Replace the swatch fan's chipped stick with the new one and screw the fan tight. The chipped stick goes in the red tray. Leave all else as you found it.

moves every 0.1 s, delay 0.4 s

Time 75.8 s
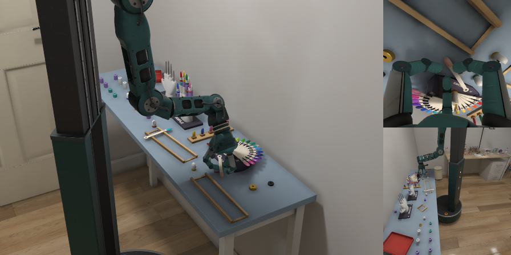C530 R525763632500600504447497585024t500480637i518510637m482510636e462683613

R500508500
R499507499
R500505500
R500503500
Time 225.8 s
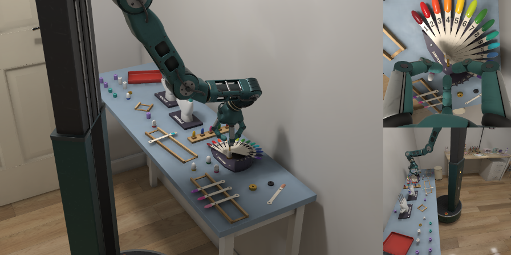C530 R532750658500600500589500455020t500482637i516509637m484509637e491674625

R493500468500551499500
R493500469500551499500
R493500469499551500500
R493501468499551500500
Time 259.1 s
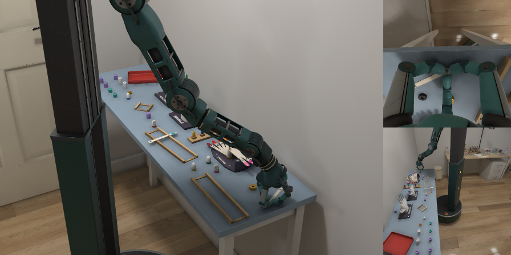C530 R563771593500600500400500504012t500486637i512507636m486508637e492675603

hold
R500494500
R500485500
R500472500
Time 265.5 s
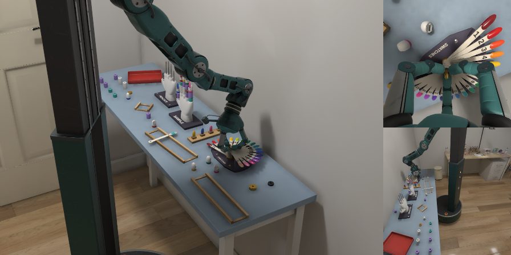C530 R532759659500600500559500580012t500485637i511506636m486508637e498666640

hold
R500495500
R500489500500498500500
R500487500500486500500
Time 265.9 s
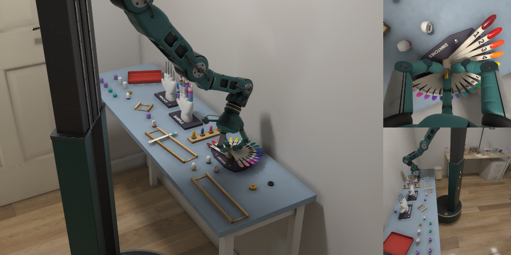C530 R532759659500600500559500580020t500482637i515509637m484509637e498666640

R500486500500474500500
R500486500500469500500
R501486498500468500500t500498500i502501500m498501500
R509490489500470500500t500495500i505503500m495503500
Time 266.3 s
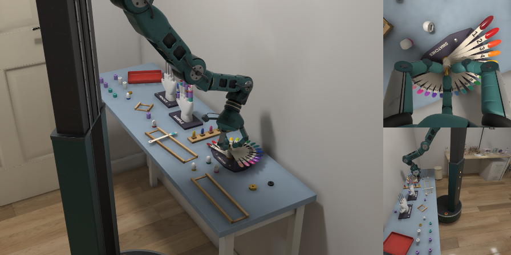C530 R532756659500600500556500583020t500481637i516509637m484509637e496668639

R518495478500471500500
R528498466500465500500
R534499458500458499500
R537500453500455499500
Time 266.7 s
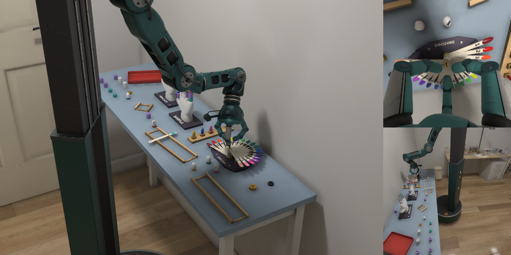C530 R533751659500600500519500598021t500481637i516509637m484509637e488673636

R537500452500454499500
R537500454499454499500
R536502456500455499500
R531513463500462499500
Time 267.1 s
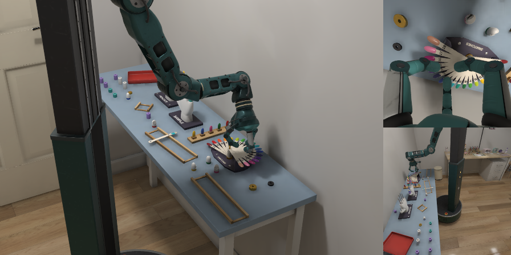C530 R546749644499600501459499591031t500477637i520512637m479512637e484676628

R524526472500472498500
R514532485500484498500
R505530495501494499500
R500518501
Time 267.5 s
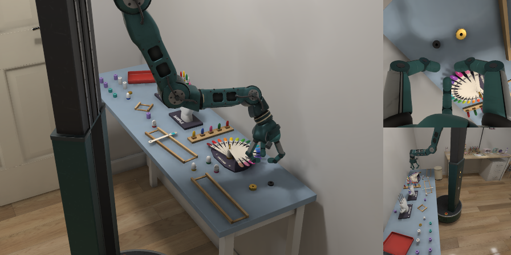C530 R562750624499600500411499546031t500477637i520512637m479512637e484678618

R499506501
hold
hold
R500506500
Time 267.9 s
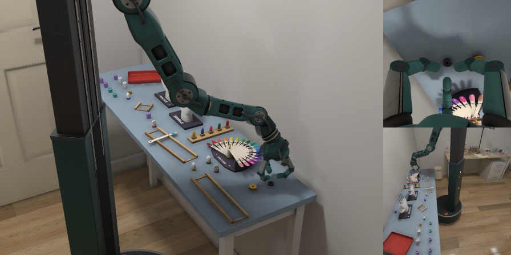C530 R567763618499600500404499527031t500477637i521512637m479512637e491676615

R500512500
R500512500
R499510500
R500509500
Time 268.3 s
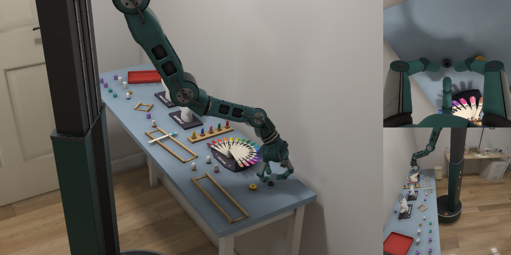C530 R567763619500600500404500527031t500477637i521512637m479512637e492675615

R500508500
R500506500
R500504500
R500502500
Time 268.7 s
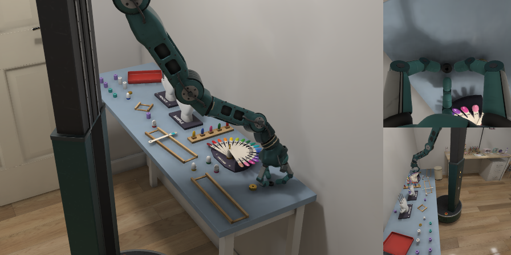C530 R567768619500600500404500528031t500477637i521512637m479512637e496673615

hold
Rm500500499
Rt500504500i497498500m503498500
Rt500506500i495497500m505497500
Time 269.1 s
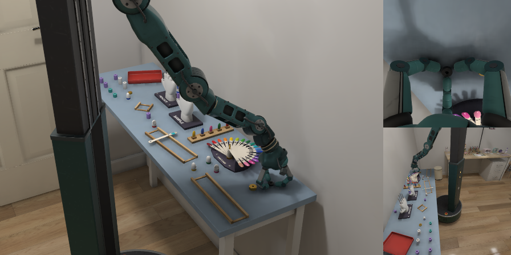C530 R567771619500600500404500528031t500477637i520512637m479512637e499672616

hold
Rt500504500i495497500m505497500
Rt500503500i496497500m505497500
Rt500503500i495497500
Rt500500499i498499498m502499498
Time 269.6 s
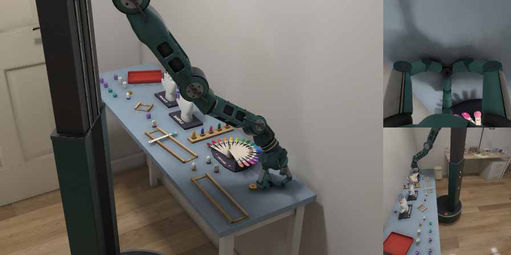C530 R567771619500600500404500528024t500481637i518510637m482510637e499671616

Rt500502497i496497496m504497496
Rt500504496i493496494m507496494
R500501500t500504497i494496495
Rt500503498m506496496
hold
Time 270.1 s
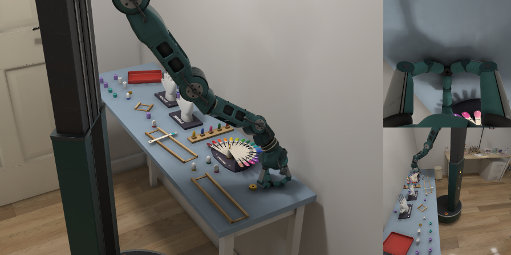C530 R567770619500600500404500528017t500483637i514508637m485509638e499671616

Ri494497497
hold
hold
R500493500
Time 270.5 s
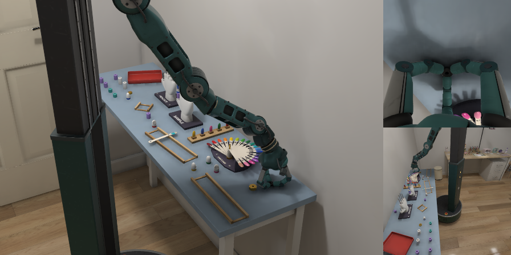C530 R567771619500600500404500528016t500484635i514508636m485508636e499671616

R501485500
R500473500
R498463501
R492459509
